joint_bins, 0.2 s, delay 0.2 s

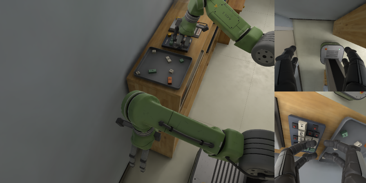R joints 17 -18 46 87 147 125 12, 489 -273 44, 29 10 -95, -35 94 0, 15, tips 18 -16 131, 18 16 131, -18 16 131, -18 -16 131. L joints 7 -32 72 73 118 150 -159, 419 242 63, 0 0 -100, 0 -100 0, 126, tips 18 74 147, 18 -74 147, -18 -74 147, -18 74 147. Torso joints 758. Base. Camera 284 452 749, 31 -48 -82, -90 -43 -9

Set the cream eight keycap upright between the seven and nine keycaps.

112 129 135 117 128 140 85 32 128 128 128 128 128 128 128 128 128 128 128 128 128 128 128 128 128 128 128 255 128 128 128 128 128 128 128 128 128 128 128 128 128 128 128 128
